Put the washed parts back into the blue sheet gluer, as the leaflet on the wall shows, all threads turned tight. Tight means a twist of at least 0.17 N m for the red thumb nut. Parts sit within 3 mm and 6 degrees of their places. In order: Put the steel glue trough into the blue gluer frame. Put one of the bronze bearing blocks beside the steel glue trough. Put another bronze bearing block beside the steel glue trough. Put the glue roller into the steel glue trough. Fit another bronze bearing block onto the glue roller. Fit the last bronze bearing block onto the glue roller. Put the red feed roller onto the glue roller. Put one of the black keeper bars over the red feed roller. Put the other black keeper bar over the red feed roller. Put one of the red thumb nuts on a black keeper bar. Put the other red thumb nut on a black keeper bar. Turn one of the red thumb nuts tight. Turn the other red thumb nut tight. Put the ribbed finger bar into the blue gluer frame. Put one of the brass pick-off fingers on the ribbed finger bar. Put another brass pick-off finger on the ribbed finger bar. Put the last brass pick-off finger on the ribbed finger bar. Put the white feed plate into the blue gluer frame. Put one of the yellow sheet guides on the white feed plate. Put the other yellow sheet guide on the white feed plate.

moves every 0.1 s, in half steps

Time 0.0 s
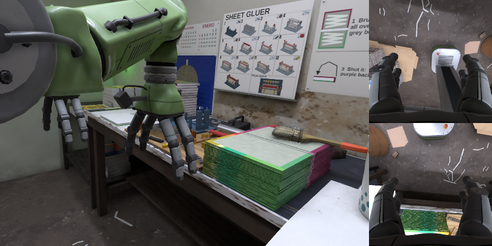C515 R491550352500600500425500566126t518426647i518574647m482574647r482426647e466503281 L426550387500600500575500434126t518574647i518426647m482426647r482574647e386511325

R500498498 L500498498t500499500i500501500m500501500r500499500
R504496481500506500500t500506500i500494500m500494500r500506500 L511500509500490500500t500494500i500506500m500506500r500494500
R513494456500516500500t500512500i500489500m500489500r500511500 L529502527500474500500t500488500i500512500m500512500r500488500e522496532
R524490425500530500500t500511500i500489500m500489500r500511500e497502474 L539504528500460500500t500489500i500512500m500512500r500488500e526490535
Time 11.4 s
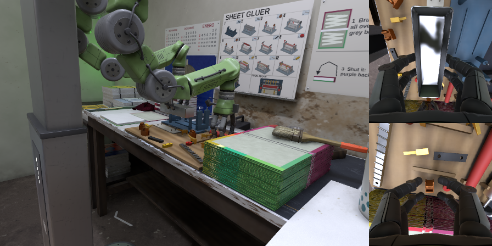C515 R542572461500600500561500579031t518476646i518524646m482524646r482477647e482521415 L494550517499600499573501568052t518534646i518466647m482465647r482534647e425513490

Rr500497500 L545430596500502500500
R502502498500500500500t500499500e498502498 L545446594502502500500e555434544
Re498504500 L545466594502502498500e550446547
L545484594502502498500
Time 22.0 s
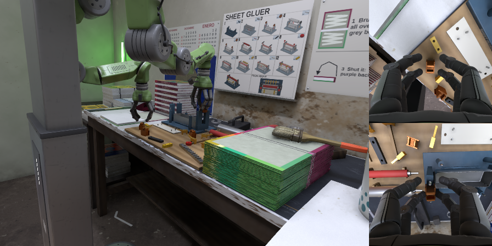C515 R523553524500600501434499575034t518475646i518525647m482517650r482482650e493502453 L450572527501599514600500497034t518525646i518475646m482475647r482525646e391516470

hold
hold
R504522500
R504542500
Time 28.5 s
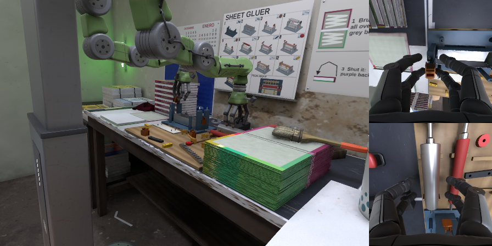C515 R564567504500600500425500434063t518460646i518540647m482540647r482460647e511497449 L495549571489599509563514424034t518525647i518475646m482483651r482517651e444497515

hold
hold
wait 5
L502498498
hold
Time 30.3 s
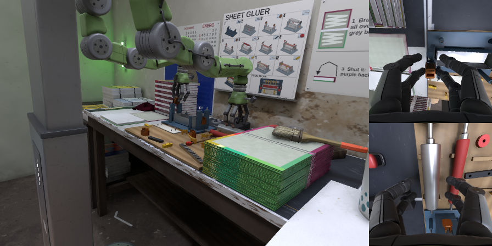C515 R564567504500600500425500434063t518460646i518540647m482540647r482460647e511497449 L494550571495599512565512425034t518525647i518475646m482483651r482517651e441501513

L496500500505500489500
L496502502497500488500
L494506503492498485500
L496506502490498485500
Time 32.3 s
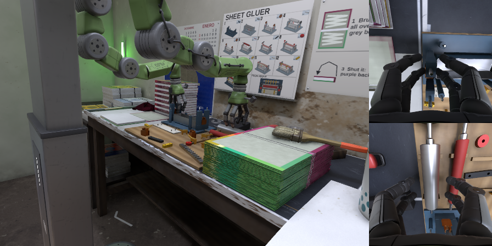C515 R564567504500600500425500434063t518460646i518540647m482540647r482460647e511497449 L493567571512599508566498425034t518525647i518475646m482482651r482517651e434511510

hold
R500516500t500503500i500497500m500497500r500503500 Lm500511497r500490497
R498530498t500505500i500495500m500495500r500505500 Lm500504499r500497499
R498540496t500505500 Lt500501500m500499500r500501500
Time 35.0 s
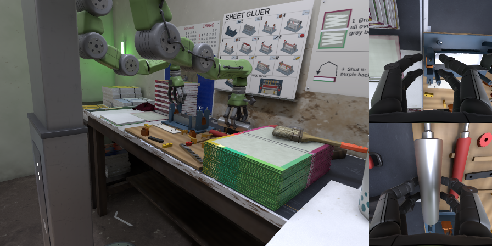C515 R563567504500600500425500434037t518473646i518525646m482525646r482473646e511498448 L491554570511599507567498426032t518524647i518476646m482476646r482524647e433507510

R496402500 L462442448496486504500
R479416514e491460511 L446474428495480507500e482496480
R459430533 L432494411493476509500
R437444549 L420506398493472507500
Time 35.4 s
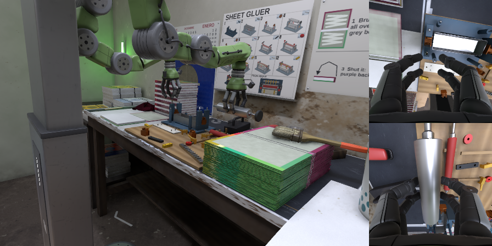C515 R559550507500600500425500434037t518472646i518525646m482525646r482473646e509491449 L481546557507600505576498435032t518524647i518476646m482476646r482524647e426507501

R422454561 L418508395493470507500
R411468568 L420506396491470509500
R406484575 L425506402491472509500
R404494577 L443506422493478507500
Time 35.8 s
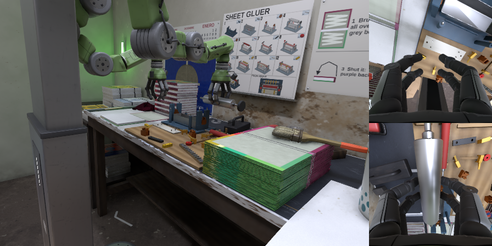C515 R541544521500600500425500434037t518472646i518525646m482525646r482473646e502489455 L464547536502600502588499452032t518524647i518476646m482476646r482524647e410508485

R406494577 L462506448494486505500
R406492577 L481504472496492504500
R406492577500498500500e464480552
R410494573e464478552
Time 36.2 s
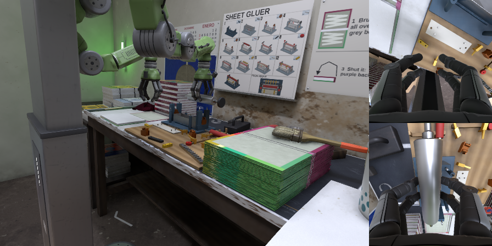C515 R522544537500600499425500434037t518472646i518525646m482525646r482473646e495487465 L459547529500600500591500458032t518524647i518476646m482476646r482524647e404507480

R419500563e467482548
R444520542e478498535 L502502498e498484496
R472538521e486510520
R493556507e495516511
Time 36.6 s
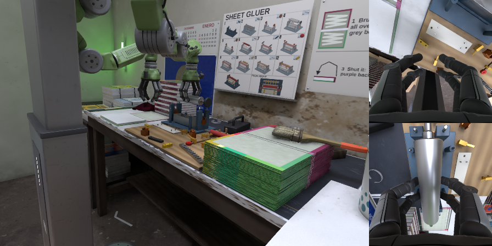C515 R508548547500600499425500434037t518473646i518525646m482525646r482473646e490486472 L459547529500600500591500458032t518524647i518476646m482476646r482524647e404505480

R502564500
R506552497
R506536497
R504518498
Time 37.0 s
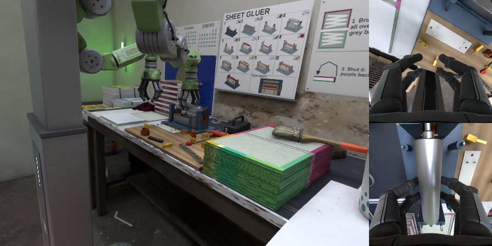C515 R508560547500600500425500434037t518472646i518525646m482525646r482473646e490491472 L459547529500600500591500458032t518524647i518476646m482476646r482524647e404505480

hold
hold
hold
hold
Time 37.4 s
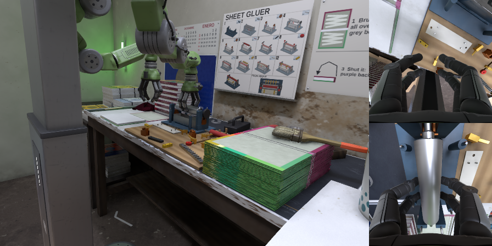C515 R508561547500600500425500434037t518473646i518525646m482525646r482473646e490491472 L459547529500600500591500458032t518524647i518476646m482476646r482524647e404505480

hold
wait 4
R502502498
R502510496498500500500
R501516494
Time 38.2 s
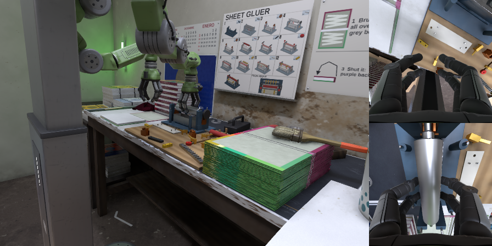C515 R508562547500600499425500433037t518473646i518525646m482525646r482473646e490492472 L459547529500600500591500458032t518524647i518476646m482476646r482524647e404505480

R502518496
R502522498
R502522500
R502512500
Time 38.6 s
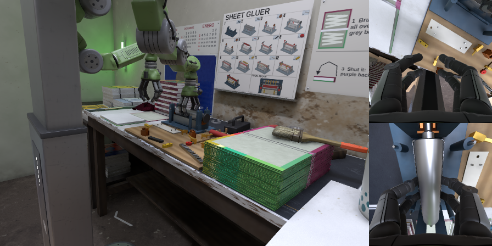C515 R508568546500600499425499433037t518473646i518525646m482525646r482473646e490493473 L459547529500600500591500458032t518524647i518476646m482476646r482524647e404505480

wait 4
R502496498
R502498498
hold
hold
R502502498t500514496i500480494m500480493r500521494
Rt500501500i500499500m500499500r500501500
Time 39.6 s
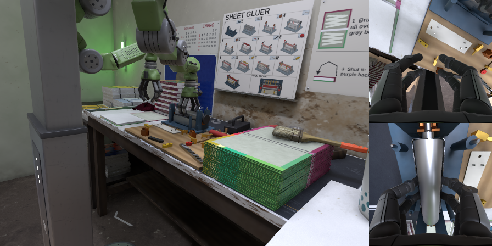C515 R508568547500600499425500434037t518472646i518525646m482525646r482472646e490493473 L459547529500600500591500458032t518524647i518476646m482476646r482524647e404505480

Rt500499500i500501500m500501500r500499500
Rt500498500i500501500m500501500r500499500
Rt500498500i500501500m500501500r500499500
Rt500498500i500502500m500502500r500498500
Rt500495500i500508500m500508500r500495500
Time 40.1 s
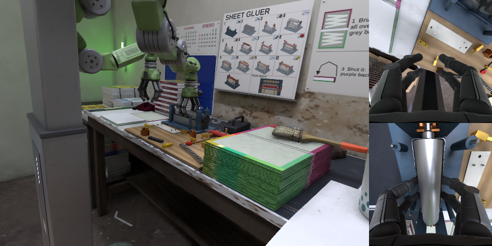C515 R508568547500600499425500434043t518469646i518528647m482528647r482469647e490493473 L459547529500600500591500458032t518524647i518476646m482476646r482524647e404506480

Ri500507500m500507500r500495500
Rt500497500
hold
hold
hold
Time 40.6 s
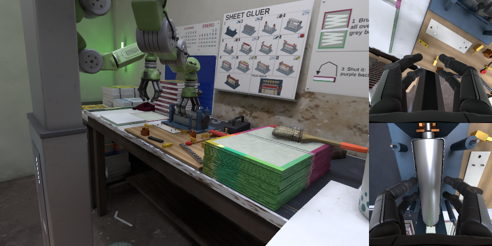C515 R508568546500600499425499434054t518465646i518535647m482535647r482465647e490493473 L459547529500600500591500458032t518524647i518476646m482476646r482524647e404506480

R502476498t500505500i500495500m500495500r500506500 L522500516500496500500
R502454498t500510500r500510500 L540498530500494500500
R504460500t500504500i500495500m500495500r500505500 L551496541500492500500
Rt500504500i500495500m500495500r500505500 L549496541500490500500
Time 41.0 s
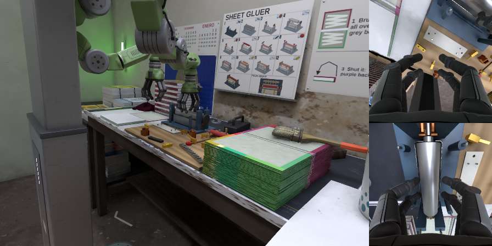C515 R508562546500600499425500433042t518472646i518531647m482531647r482472647e490492472 L464547534500600500592500462032t518524647i518476646m482476646r482524647e410506485

Rt500503500i500495500m500495500r500503500 L523496530500486500500
Rt500502500i500497499m500497499r500504499 L494494515500484500500
Rt500511497i500484495m500484495r500517495 L486494520502484500500
Rt500502500i500496499m500496499r500504499 L496494539502484500500
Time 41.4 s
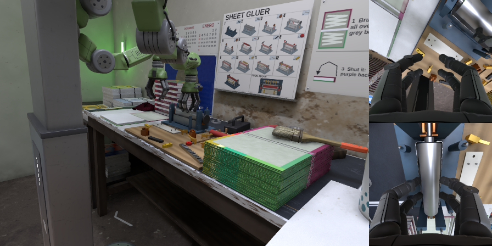C515 R508562546500600499425499434032t518476646i518524645m482524645r482477645e490492472 L466546539500600500596500471032t518524647i518476646m482476646r482524647e413505488

Rt500511497i500485496m500485496r500515496 L508496570500484500500
Rt500495502i500506503m500506503r500492503 L513496599500484500500
L505496618500484500500
Rt500493502r500488503 L489494620502482500500
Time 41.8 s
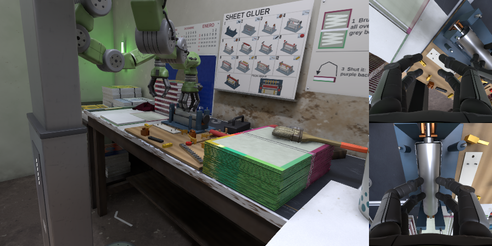C515 R508562546500600499425500434027t518477646i518521646m482521646r482479646e490492472 L467545557500600499598500483032t518524647i518476646m482476646r482524647e422504500

Rr500495501 L462494607502482500500
R500498498m500502500r500499500 L436492590502482500500
Ri500501500 L417492568502484500500
L411492554502484500500
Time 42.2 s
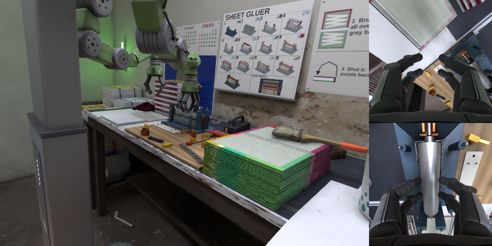C515 R508562547500600499425499434033t518475647i518524647m482525647r482474647e490492472 L455543577501600499600499495032t518524647i518476646m482476646r482524647e422501510

L430496540502488502500
L455496529502492502500
L481500514
R502498498
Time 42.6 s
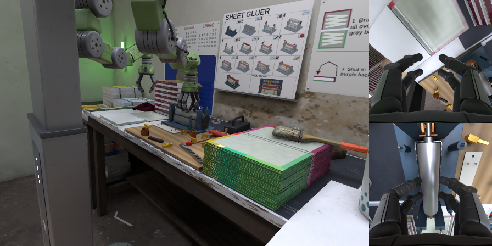C515 R508562546500600499425499434034t518475647i518525647m482525647r482474647e490492472 L444543583501600499600499502032t518524647i518476646m482476646r482524647e420500513

R497478492
R488462481500498500500
R465468458500494500500 L502498498
R442490432500490500500
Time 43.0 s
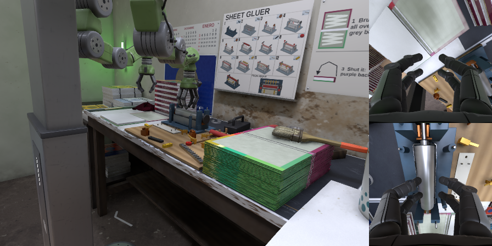C515 R505556543501600499426500432034t518475647i518525647m482525647r482474647e488493468 L444543583500600499600500502032t518524647i518476646m482476646r482524647e420500513

R422510412500488502500
R415520403500488502500
R412530399498488500500
R412534401498486500500e461532406
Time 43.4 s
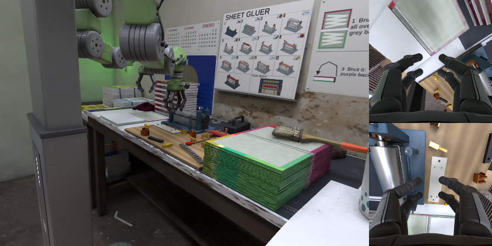C515 R488559524501600501432501426034t518475647i518525647m482525647r482474647e479503447 L444543583500600499600500502032t518524647i518476646m482476646r482524647e420500513

R412536401498486502500e467528405
R413536403498486502500e473526406
R417536405498488502500e480526412
R424534412498488502500e487520423
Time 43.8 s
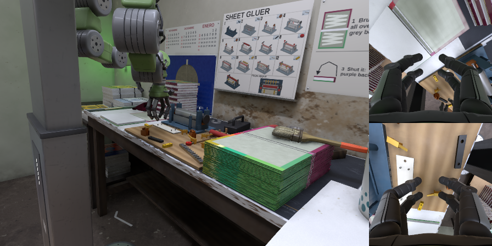C515 R470565505501600501439501420034t518475647i518525647m482525647r482474647e473508427 L444543583500600499600500502032t518524647i518476646m482476646r482524647e420500513

R446536436498492502500e494516446
R470536463e497512472
R488526485498498502500
hold
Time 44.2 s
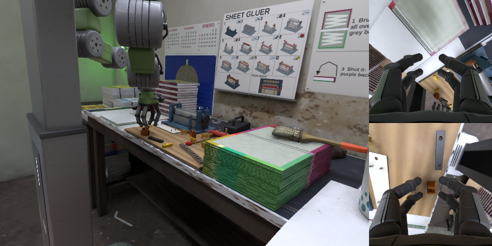C515 R462572495500600500443500418034t518475647i518525647m482525647r482474647e472511419 L444543583500600500600500502032t518524647i518476646m482476646r482524647e420500513

hold
hold
hold
hold
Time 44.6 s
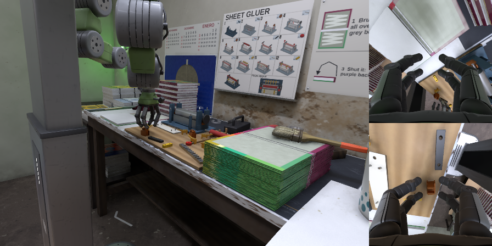C515 R462572496500600500443500418034t518475647i518525647m482525647r482474647e472511419 L444543583500600500600500502032t518524647i518476646m482476646r482524647e420500513

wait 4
L504502500
hold
hold
R504502502
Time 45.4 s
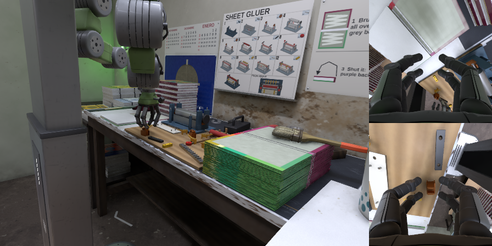C515 R462572496500600500443500418034t518475647i518525647m482525647r482474647e472511419 L444543583500600500600500502032t518524647i518476646m482476646r482524647e420500513

hold
R502504500
R502516498
R500530498
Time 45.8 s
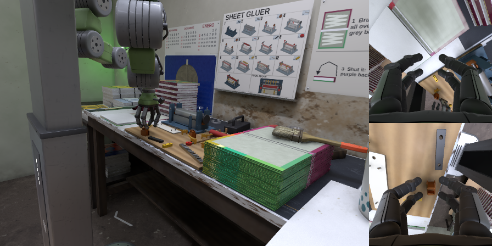C515 R462573496500600500443500418034t518475647i518525647m482525647r482474647e472512419 L444543583500600500600500502032t518524647i518476646m482476646r482524647e420500513

R502534500
R502532500
R504520500502500500500
hold
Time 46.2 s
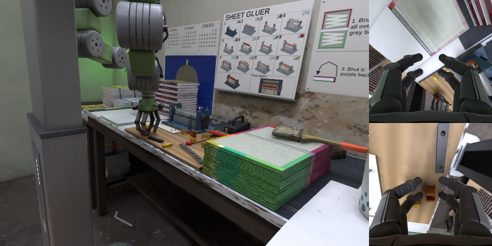C515 R462579496500600500443500418034t518475647i518525647m482525647r482474647e472514419 L444543583500600500600500502032t518524647i518476646m482476646r482524647e420500513

hold
hold
hold
Rm500491500r500509500
Rm500491501r500510501
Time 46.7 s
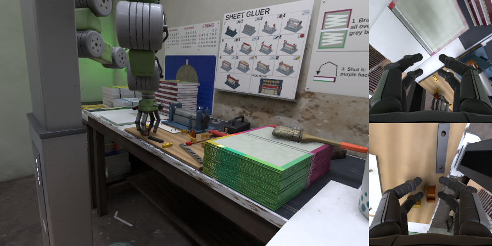C515 R462579496500600501443500418034t518475647i518525647m482522647r482478647e472514419 L444543583500600500600500502032t518524647i518476646m482476646r482524647e420500513

Rm500490501r500510501
Rm500490500r500511500
Rm500489500r500513498
Rm500488499r500514497
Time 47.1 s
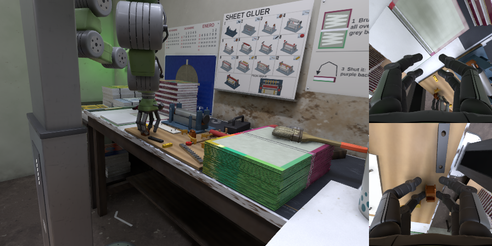C515 R462579496500600501443501418034t518475647i518525647m482518650r482483649e472514419 L444543583500600500600500502032t518524647i518476646m482476646r482524647e420500513

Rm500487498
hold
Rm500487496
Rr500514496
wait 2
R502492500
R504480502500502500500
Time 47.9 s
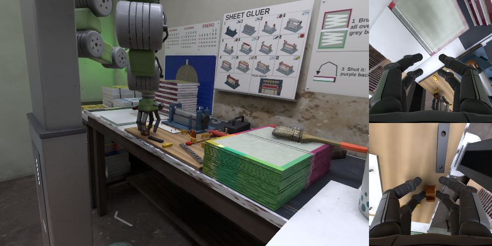C515 R462578496500600500443500418034t518475647i518525647m482517651r482483650e472514419 L444543583500600500600500502032t518524647i518476646m482476646r482524647e420500513

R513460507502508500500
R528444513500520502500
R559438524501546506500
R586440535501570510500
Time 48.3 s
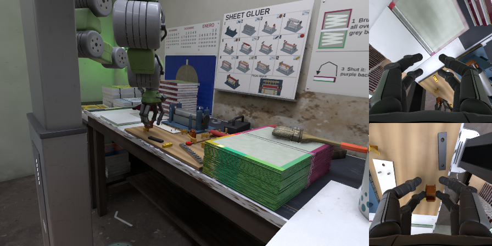C515 R467569498498600501431500428034t518475647i518525647m482518651r482483650e473511420 L444543583500600500600500502032t518524647i518476646m482476646r482524647e420500513

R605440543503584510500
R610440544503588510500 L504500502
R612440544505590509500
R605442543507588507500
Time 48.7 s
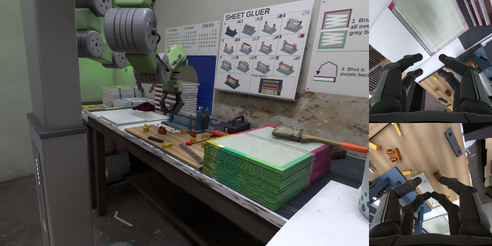C515 R489556507493600507402494481034t518475647i518525647m482508647r482494647e478508429 L444543583500600500600500501032t518524647i518476646m482476646r482524647e420500513

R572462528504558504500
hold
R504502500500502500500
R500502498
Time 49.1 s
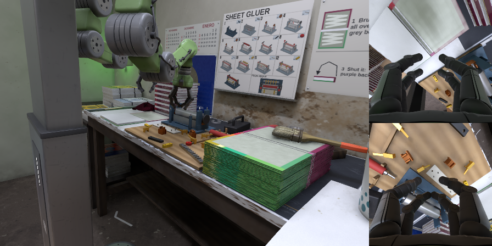C515 R497551511493599511400493507034t518475647i518525647m482507647r482494647e481508432 L444543583500600500600500502032t518524647i518476646m482476646r482524647e420500513

hold
hold
R489516495498480498500t500503500i500498500m500515499r500483500
R475532489496458496500t500500501i500500499m500518499r500481500
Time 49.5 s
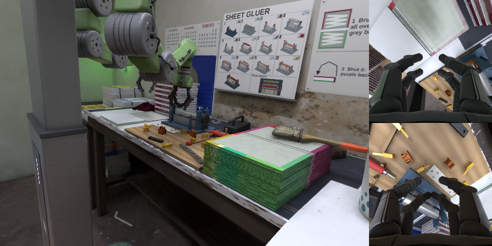C515 R496552511493599510400493502033t518475647i518525647m482509647r482492647e480508432 L444543583500600500600500502032t518524647i518476646m482476646r482524647e420500513

R456550483493434493500t500499500i500501500
R443560478493418491500t500499500i500501500m500509500
R437568475493410489500
R443564476495414491500
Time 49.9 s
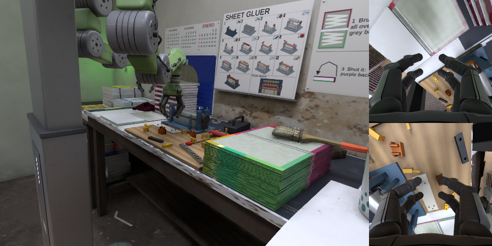C515 R485563506497600502413498451034t518475647i518525647m482525647r482475647e477510429 L444543583500600500600500502032t518524647i518476646m482476646r482524647e420500513

R464554484497442494500
R483542492500472496500
R496526496500490500500
hold
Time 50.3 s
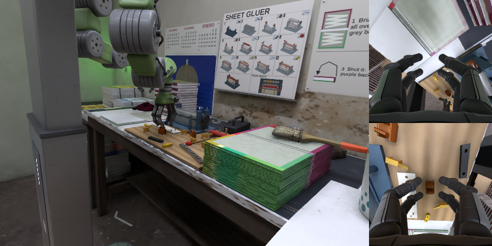C515 R480572504500600500430500428034t518475647i518525647m482525647r482475647e475512427 L444543583500600500600500502032t518524647i518476646m482476646r482524647e420500513

hold
R504500500
hold
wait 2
R504516500
